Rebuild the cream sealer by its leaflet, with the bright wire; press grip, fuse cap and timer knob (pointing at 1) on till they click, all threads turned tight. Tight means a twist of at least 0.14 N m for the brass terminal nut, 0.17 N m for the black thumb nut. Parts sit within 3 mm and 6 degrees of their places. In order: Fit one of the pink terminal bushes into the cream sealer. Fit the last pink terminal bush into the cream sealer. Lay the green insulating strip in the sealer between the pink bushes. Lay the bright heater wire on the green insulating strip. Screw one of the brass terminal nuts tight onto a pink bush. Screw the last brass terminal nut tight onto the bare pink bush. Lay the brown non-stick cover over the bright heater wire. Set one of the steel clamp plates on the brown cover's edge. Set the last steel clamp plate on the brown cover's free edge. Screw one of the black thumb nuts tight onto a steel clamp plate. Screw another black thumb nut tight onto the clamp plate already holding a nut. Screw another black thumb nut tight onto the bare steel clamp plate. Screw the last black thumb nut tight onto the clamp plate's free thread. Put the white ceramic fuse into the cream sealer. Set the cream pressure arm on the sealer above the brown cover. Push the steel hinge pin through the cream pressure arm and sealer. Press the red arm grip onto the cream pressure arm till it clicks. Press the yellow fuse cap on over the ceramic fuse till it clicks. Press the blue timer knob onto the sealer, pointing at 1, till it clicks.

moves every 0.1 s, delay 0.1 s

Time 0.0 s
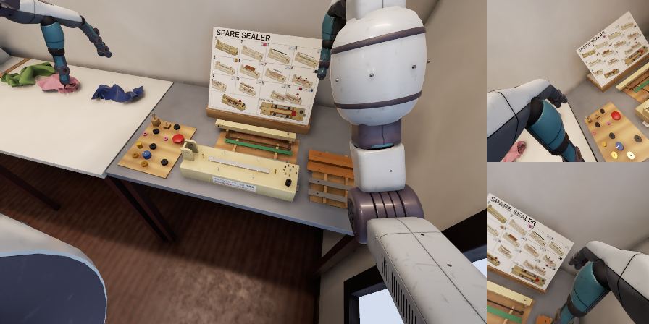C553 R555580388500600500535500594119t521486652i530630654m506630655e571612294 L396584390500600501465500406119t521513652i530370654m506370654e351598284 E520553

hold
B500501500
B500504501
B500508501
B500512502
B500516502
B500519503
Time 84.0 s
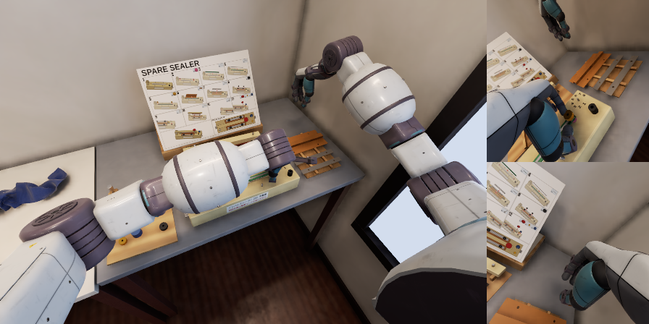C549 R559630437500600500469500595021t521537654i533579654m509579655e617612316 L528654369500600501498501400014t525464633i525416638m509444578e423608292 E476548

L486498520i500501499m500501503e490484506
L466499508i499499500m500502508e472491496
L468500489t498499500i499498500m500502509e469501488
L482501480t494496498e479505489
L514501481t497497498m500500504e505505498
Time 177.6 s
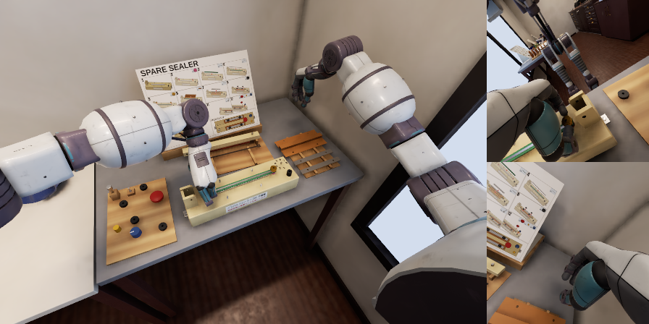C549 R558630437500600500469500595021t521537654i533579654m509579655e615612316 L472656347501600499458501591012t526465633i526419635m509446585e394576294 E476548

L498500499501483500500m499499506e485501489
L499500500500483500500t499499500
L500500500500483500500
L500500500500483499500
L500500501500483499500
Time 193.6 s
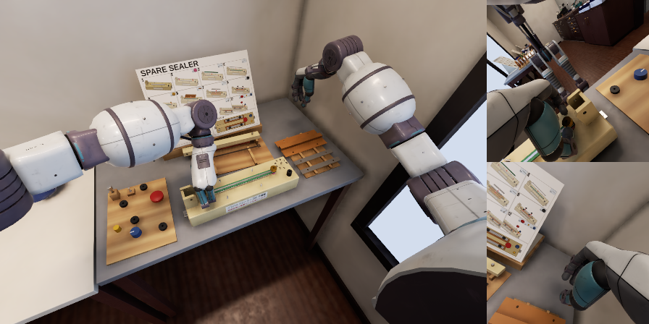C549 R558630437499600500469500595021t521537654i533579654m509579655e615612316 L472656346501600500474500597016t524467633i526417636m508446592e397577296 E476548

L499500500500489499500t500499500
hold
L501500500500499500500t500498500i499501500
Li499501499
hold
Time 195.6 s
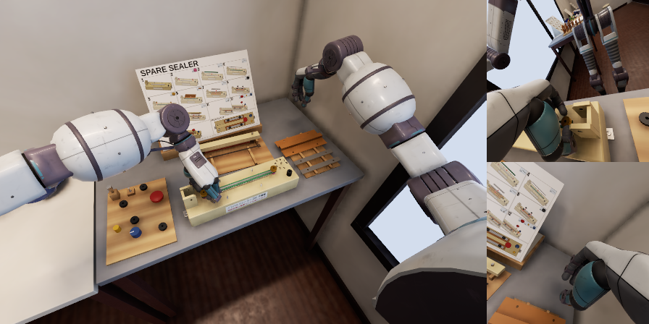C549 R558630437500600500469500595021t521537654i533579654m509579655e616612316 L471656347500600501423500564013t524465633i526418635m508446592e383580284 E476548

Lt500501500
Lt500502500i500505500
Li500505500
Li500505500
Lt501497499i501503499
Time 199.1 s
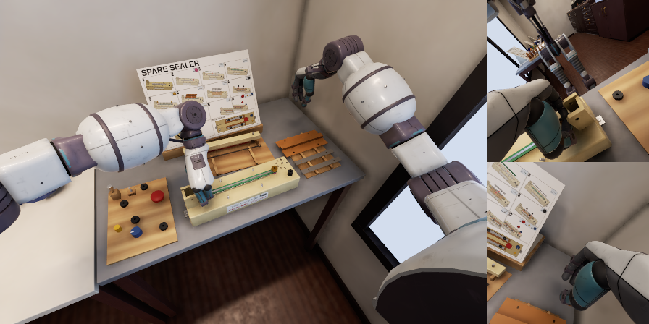C549 R559630437500600500469500595021t521537654i533579654m509579655e617612316 L470657345502600500462501592000t528453630i529436631m509444578e393579292 E476548

Re492508500
Re481517499 L511496502500500501500
Re473523499 Lt500478488i504520488
Re470523499 Lt500477487
Re469522500 L511498503i504520487
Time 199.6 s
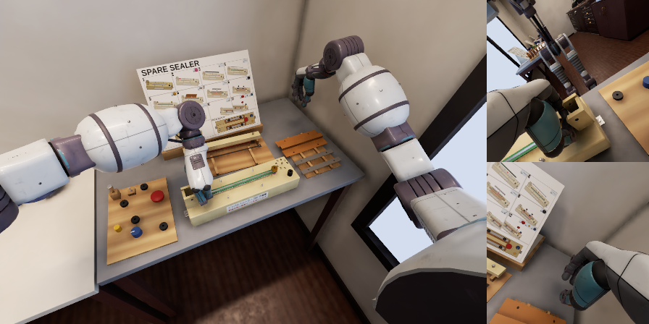C549 R559629437499600500469499595021t521537654i533579654m509579655e611617316 L470656345502600500461501592000t529451632i529438633m509444578e393579291 E476548

R502502500e468520500 Lt500477487i504518488
R502502501e467518501 Lt499482490i503513491m500500501
Re466517501 Lt498483491i502512492m500500502
R502503501e466515502 Lt498487493i502509494m500500503
Re475510502 Lt498485492i502510493m500501503
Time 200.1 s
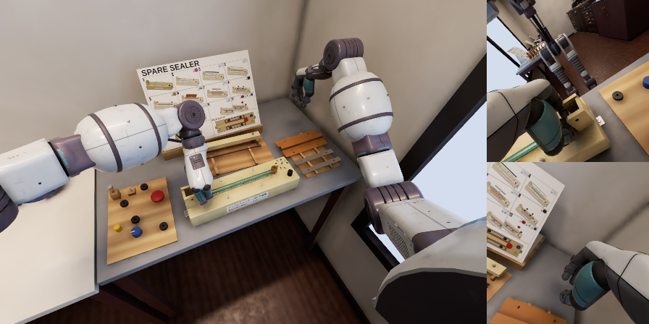C549 R559630437499600501470499595021t521537654i533579654m509579655e595627316 L470656346502600500461501592000t529451633i529438634m509444580e393579292 E476548

Li502511493
Lt498484491i502512492
Lm500500501
Lt498485492i502511493
Lt497486492
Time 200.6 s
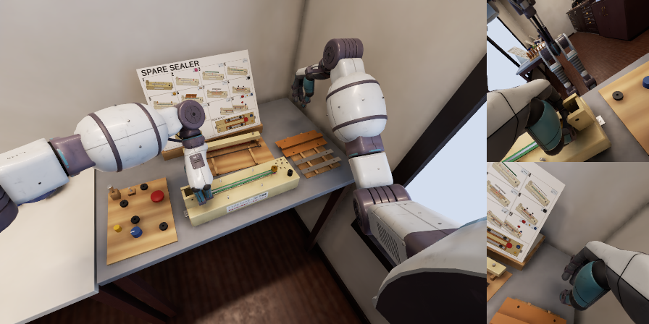C549 R559629437500600501470499595021t521537654i533579654m509579655e588630317 L469656346502600500461500592000t529450633i529438634m509445583e393579292 E476548

Li501510493
Rt500495501i500508502m500496497 Lt498487493i502510494
Rt500479503i498524504m499482482 Lm500500501
Rt500462501i495538501m499478462
Rt500457497i491539496m499482450
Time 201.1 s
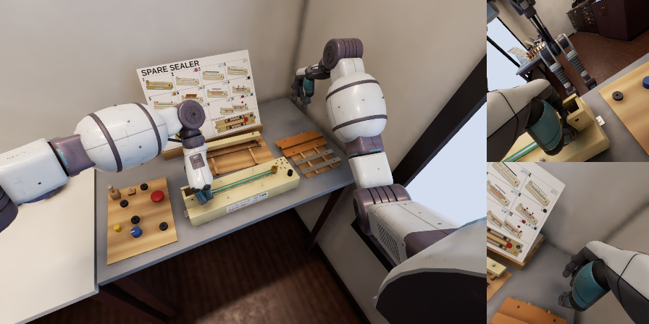C549 R559629437500600501470499595036t521525656i532595658m508566643e588630317 L469656345502600500461501592000t529450633i528438634m509445583e393579292 E476548

Rt500469496i491527495m501493460 Li502509494
Ri493513496m501500479 Lt498488493
Rm501500492 Li502508494
Lt498489492
Ri500501500 Lt498487490i503510492
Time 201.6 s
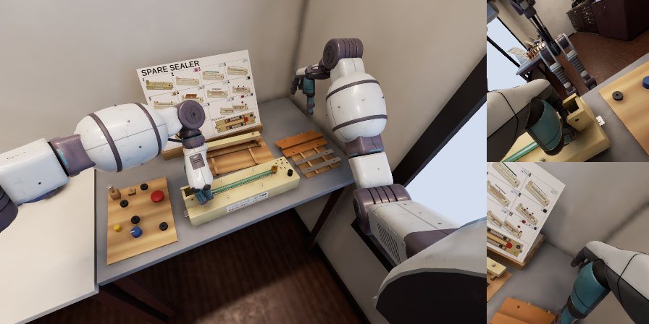C549 R559629437500600501470499595084t521487652i521629653m508555594e588630317 L469656345502600500461501592000t529450633i528438634m509445584e393579292 E476548

L502500501500500500500t499481487i504515488m500500499
Lt500477484i505519485m500499497
hold
Lt500476484m500499497
Lt500479486i504517487
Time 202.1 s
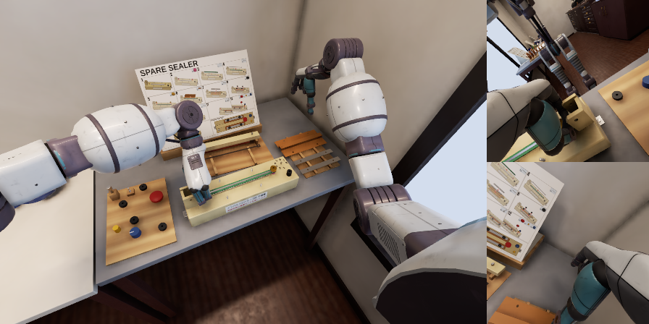C549 R558630437500600501470499595085t521487652i522630653m509554593e588630316 L468656345502600500461501592000t529450632i528438633m509444581e391579291 E476548

L500500500500500500500t500479487i504517488
Lt500480487
Lt500481487i504516488
Lt499482487i504515488
Lt500481485i505516487
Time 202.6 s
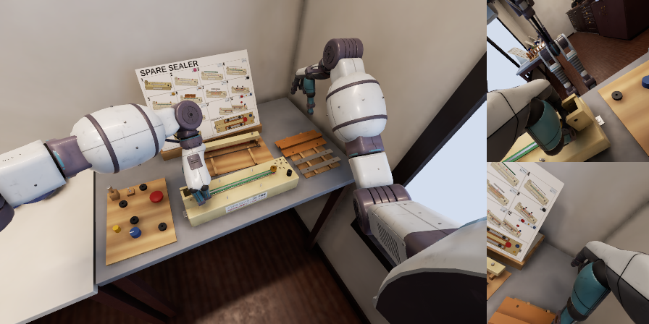C549 R558630437500600501470499595085t521487652i522630653m509554593e587630316 L468656345503600501462501592000t529450632i528437633m509444580e390579290 E476548

Rt500507502i500499501 Lt501480484i505517486
Rt500510502i500495502 Lt499488489i503509491m500500502
Rt501513501i500492502 Lt497506498i500491500m500502505
Rt500512500i500491501 Lt496521501i498476503m500502510
Rt500510499i500490500 Lt496523504i497475505m500501506
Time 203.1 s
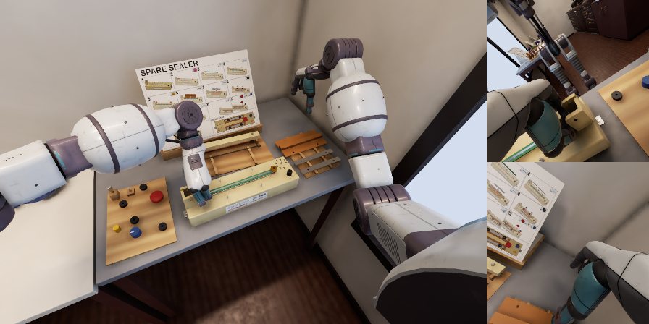C549 R558630437500600501470499595072t521497654i522624654m509554593e587630316 L468656345503600500462501592000t528451630i528435631m509445582e390579290 E476548

Rt500509500i500490500 Lt497518503i498484503m500500508
Rt500508499i500490500 Lt499505501i499496501
Rt501510494i500490500 Lt500499500i500501500
Rt502512486i500490494 Lt500497500i500502500
Rt502511483i501490489 Li500502500
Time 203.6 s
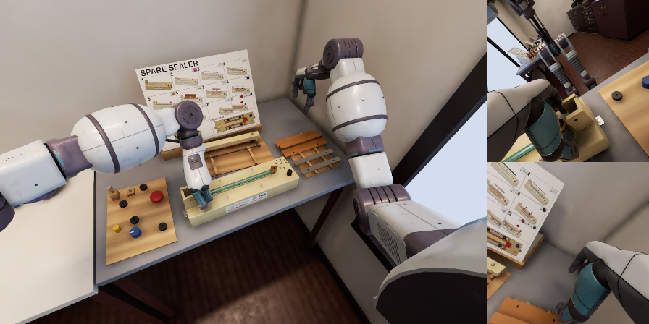C549 R558630437500600501470499595045t522515650i522606654m509554593e587630316 L468656345502600500461501592022t524471633i526412636m509446593e390579290 E476548

Rt501507486i502490484 Lt500498500
Rt501506493i503491486 Lt500498500i500502500
Rt500507498i502491492
Rt500509499i501491497
Ri501494499 Lt500499500
